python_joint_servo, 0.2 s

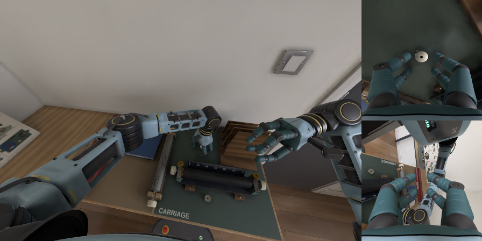R joints 23 46 -6 113 134 -101 -44, 326 -155 297, -44 86 -28, 10 35 93, 19, tips 18 -18 131, 19 18 131, -19 18 131, -19 -17 131. L joints 71 1 -88 65 73 -88 105, 473 -33 17, -5 7 -100, -76 -65 0, 40, tips 18 28 131, 19 -28 131, -19 -28 131, -19 28 131. Torso joints 686. Base. Camera 132 11 586, 67 11 -74, 16 -99 0
right.servo_j([0.395, 0.800, -0.100, 1.980, 2.335, -1.758, -0.773])
right.gripper.move(0.019)
right.move_thumb(0.018, -0.018, 0.131)
right.move_index(0.019, 0.018, 0.131)
right.move_middle(-0.019, 0.018, 0.131)
right.move_ring(-0.019, -0.017, 0.131)
left.servo_j([1.233, 0.021, -1.543, 1.135, 1.274, -1.529, 1.829])
left.gripper.move(0.040)
left.move_thumb(0.018, 0.028, 0.131)
left.move_index(0.019, -0.028, 0.131)
left.move_middle(-0.019, -0.028, 0.131)
left.move_ring(-0.019, 0.028, 0.131)
torso.move(0.686)
base.move(0.000, 0.000, 0.000)

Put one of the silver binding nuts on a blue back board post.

right.gripper.move(0.056)
right.move_thumb(0.018, -0.038, 0.131)
right.move_index(0.019, 0.038, 0.131)
right.move_middle(-0.019, 0.038, 0.131)
right.move_ring(-0.019, -0.038, 0.131)
left.gripper.move(0.017)
left.move_thumb(0.018, 0.016, 0.131)
left.move_index(0.019, -0.017, 0.131)
left.move_middle(-0.019, -0.017, 0.131)
left.move_ring(-0.019, 0.017, 0.131)
